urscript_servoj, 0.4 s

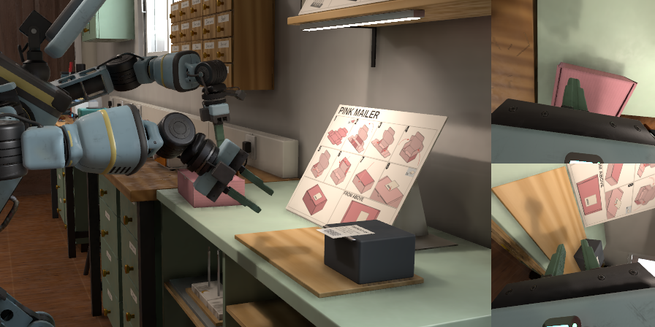R joints 139 94 -104 109 -119 44 -55, 558 -555 110, 80 -12 -59, 59 -6 81, 30. L joints 145 9 -107 64 -71 83 52, 635 55 137, 14 -1 -99, 0 -100 1, 0. Torso joints 316. Base. Camera 186 -1707 362, 28 95 -15, 96 -28 0
servoj([2.4256, 1.6321, -1.8233, 1.9094, -2.0789, 0.7752, -0.9584]) # right
rq_move(184) # right
servoj([2.5232, 0.1613, -1.8760, 1.1161, -1.2355, 1.4402, 0.9016]) # left
rq_move(255) # left
set_torso([0.316])
set_base([0.000, 0.000, 0.0000])

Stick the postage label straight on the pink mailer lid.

servoj([2.3696, 1.6636, -1.8165, 1.6396, -1.8679, 0.5067, -1.2792]) # right
rq_move(194) # right
servoj([2.5327, 0.1605, -1.8725, 1.1136, -1.2326, 1.4479, 0.9003]) # left
set_torso([0.312])
set_base([0.000, 0.000, 0.0002])
